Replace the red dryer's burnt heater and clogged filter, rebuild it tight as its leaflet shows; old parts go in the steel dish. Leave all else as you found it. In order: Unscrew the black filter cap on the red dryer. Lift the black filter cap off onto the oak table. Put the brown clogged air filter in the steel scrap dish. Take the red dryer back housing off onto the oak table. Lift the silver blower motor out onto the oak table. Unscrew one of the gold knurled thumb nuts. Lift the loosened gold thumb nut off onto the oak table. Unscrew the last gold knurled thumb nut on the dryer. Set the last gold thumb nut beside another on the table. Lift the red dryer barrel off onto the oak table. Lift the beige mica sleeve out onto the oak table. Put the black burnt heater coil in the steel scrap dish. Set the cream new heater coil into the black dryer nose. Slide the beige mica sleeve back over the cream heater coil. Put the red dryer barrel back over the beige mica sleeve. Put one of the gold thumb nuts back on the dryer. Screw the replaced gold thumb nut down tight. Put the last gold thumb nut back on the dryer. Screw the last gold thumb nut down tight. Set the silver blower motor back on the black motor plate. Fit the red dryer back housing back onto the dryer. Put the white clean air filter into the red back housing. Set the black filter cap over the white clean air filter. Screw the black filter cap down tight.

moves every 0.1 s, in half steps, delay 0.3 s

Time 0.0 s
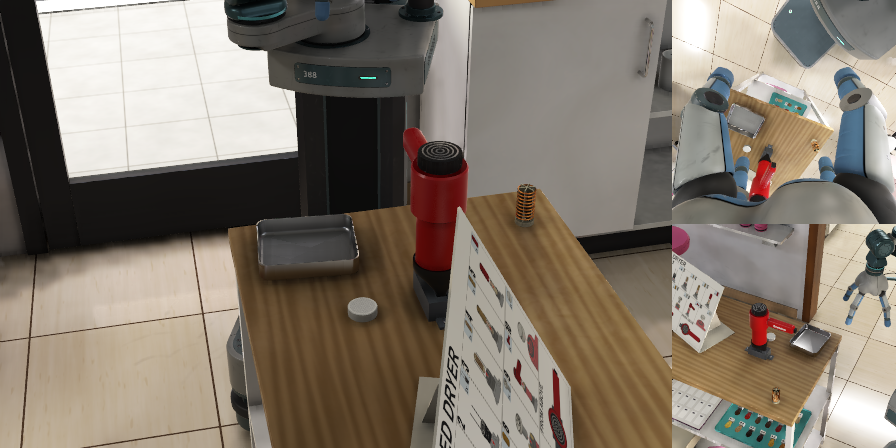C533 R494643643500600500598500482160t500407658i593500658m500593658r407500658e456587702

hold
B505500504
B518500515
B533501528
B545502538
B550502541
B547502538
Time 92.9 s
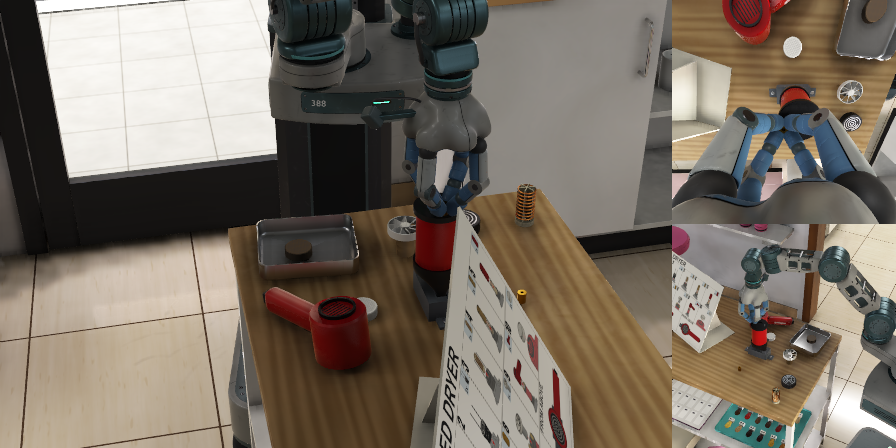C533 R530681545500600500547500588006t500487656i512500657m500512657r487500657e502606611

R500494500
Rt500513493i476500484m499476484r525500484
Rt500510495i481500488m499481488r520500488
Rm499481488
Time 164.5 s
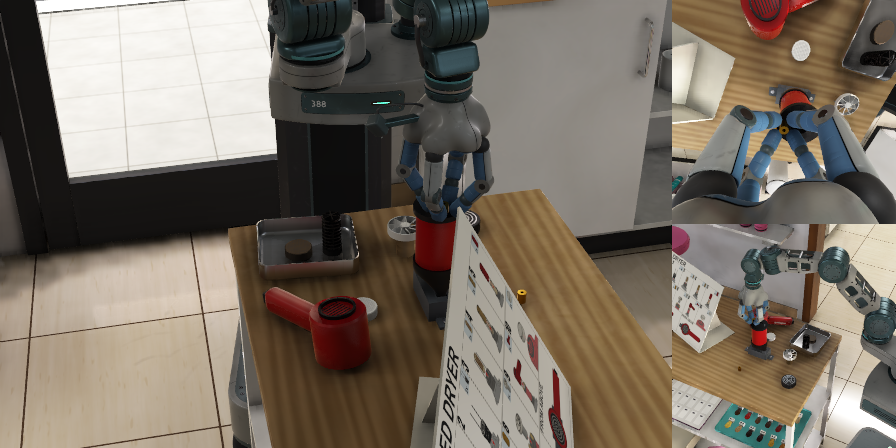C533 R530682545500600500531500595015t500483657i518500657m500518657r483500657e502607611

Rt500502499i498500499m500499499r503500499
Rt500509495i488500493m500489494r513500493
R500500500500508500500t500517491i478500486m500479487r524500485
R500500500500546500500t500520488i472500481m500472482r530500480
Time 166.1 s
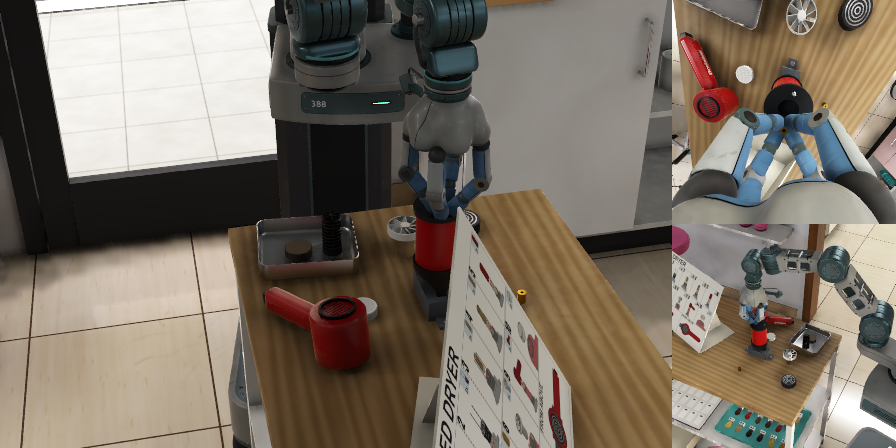C533 R530682545500600500587500450006t500488656i512500656m500513656r487500657e505604612

R500498500500614500500
R500498500500614500500
R500498500500612500500
R500498500500612500500
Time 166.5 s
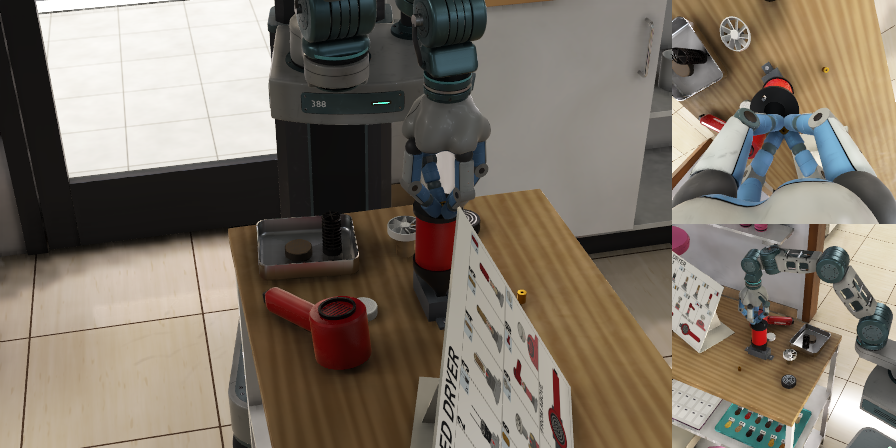C533 R530682545500600500521500402006t500488657i512500656m500513656r487500657e508603613

R500498500500612500500
R500498500500612500500
R500498500500612500500
R499498501500612500500
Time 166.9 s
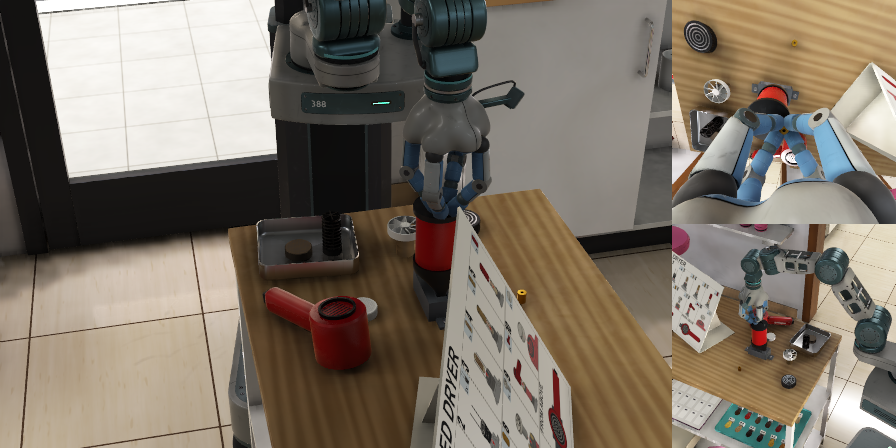C533 R530682545500600500442500418006t500488656i512500656m500513656r487500657e510603613

R499498501500612500500
R500498500500614500500
R500498500500614500500t500513492i479500487m500480487r522500486
R499498501500612500500t500505498i493500496m500493496r508500496
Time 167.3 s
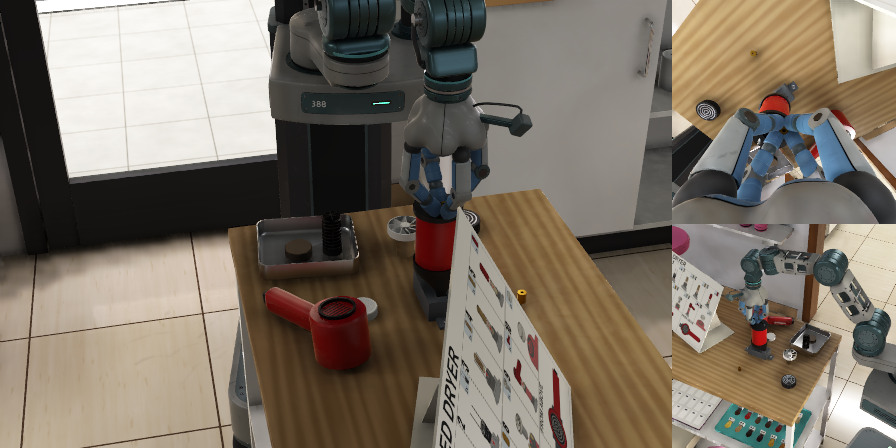C533 R530682545500600500403500477006t500488656i512500656m500513656r487500657e512603614

R499498501500604500500t500499500i501500500m500501500r499500500
R500498500500566500500t500497500i503500500m500503500r497500500
R500498500501524501500t500495500i505500500m500505500r495500500
Rt500494500i506500500m500507500r494500499
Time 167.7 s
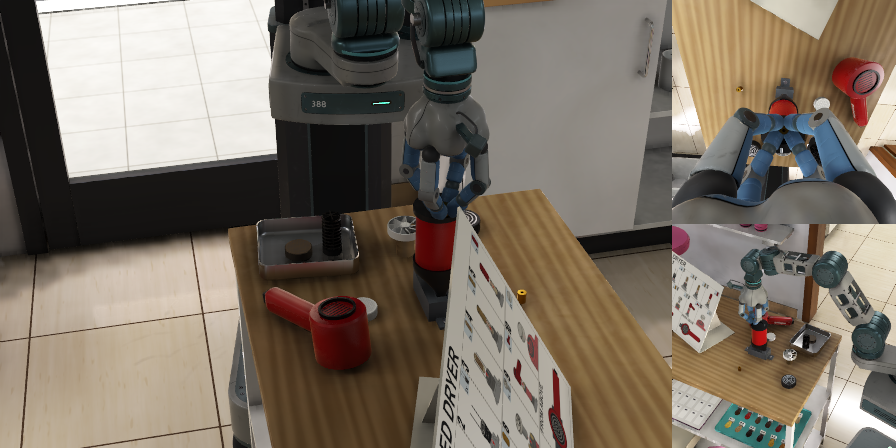C533 R530682545501600500417500556008t500487657i513500657m500514656r487500657e514603614

R500500500500500500500m500505500
Rr497500500
Rm500501500
R500500500500492500500m500500501
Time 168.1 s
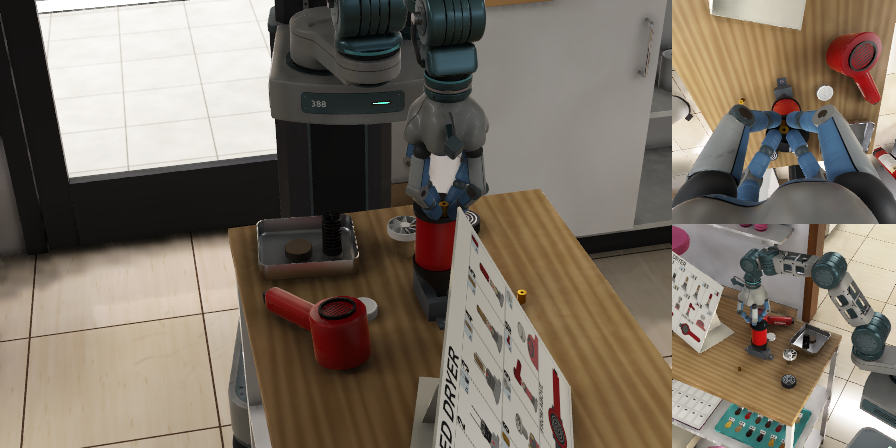C533 R530682545500600501430500571020t500481657i519500657m500520657r481500657e515604614

R501500501500454500500
R500500500500412500500
R500498500500392500500
R499500501500388500500
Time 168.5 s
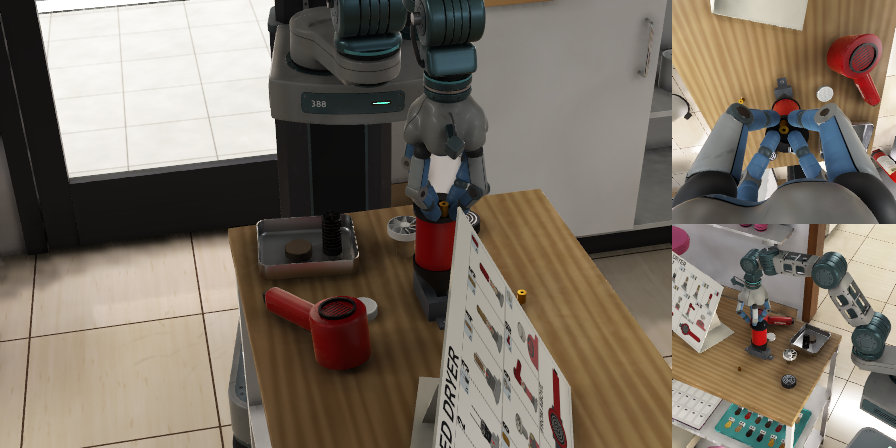C533 R530682545500600500426500567023t500479657i521500657m500521657r479500657e515604614

R499500501499386499500
R500500500499386499500
R499500499500388500500
R500500500500388500500
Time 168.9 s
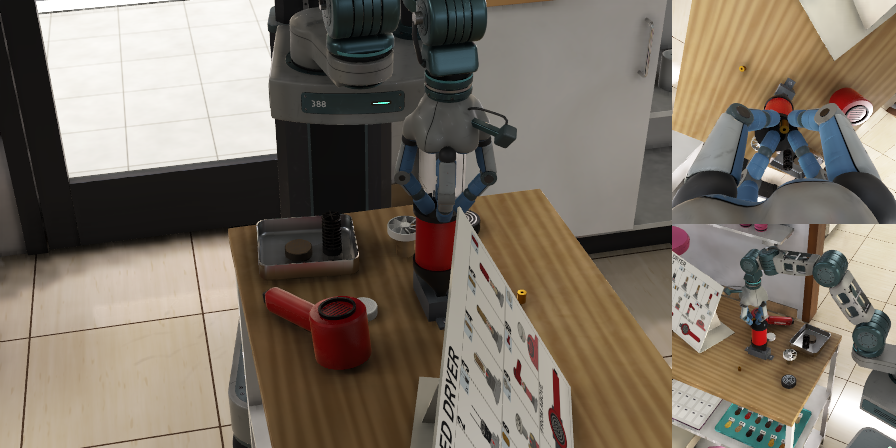C533 R530682545500600500400500495023t500479657i521500657m500521658r479500657e514603614

R500500500500388500500
R500500500500388500500
R500500500500388500500
R500500500500388500500e480504494
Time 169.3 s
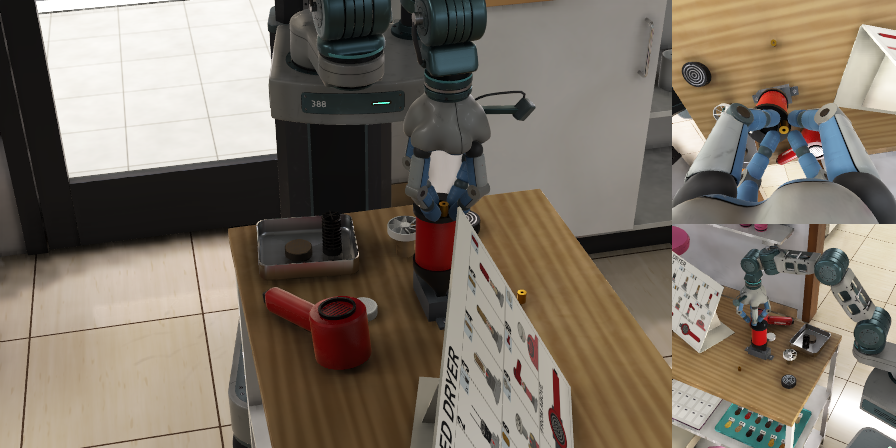C533 R530682545500600500437500423023t500479657i521500657m500521658r479500657e511603614

R499498501500388500500
R497500500501388501500
R500500500501388501500
R503500500500388500500
